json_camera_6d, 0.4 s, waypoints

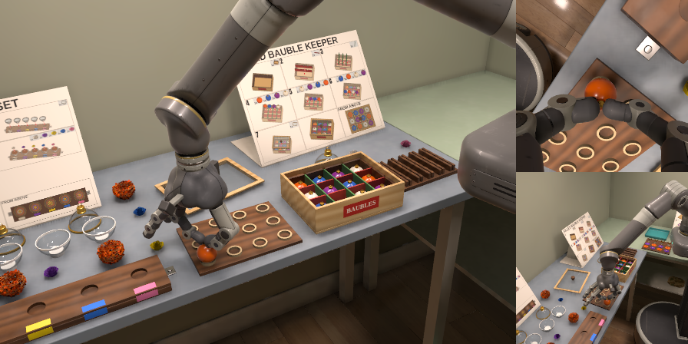R -104 138 992, 6 87 49, -86 -20 47, 2, tips 0 -15 158, 30 118 163, 0 11 160, -30 117 163. Base. Camera 1455, -7 -87 -49
{"arm": {"position": [-0.104, 0.138, 0.992], "rotation": [-0.507, 0.451, -0.734, -0.860, -0.202, 0.469], "gripper": 0.002, "thumb": [0.000, -0.015, 0.158], "index": [0.030, 0.118, 0.163], "middle": [0.000, 0.011, 0.160], "ring": [-0.030, 0.117, 0.163]}, "base": [0.000, 0.000, 0.000]}

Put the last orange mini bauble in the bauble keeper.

{"arm": {"position": [-0.104, 0.133, 0.988], "rotation": [-0.507, 0.452, -0.734, -0.860, -0.202, 0.469], "gripper": 0.001, "thumb": [0.000, -0.011, 0.156], "index": [0.030, 0.110, 0.168], "middle": [0.000, 0.006, 0.158], "ring": [-0.030, 0.107, 0.170]}, "base": [0.000, 0.000, 0.000]}
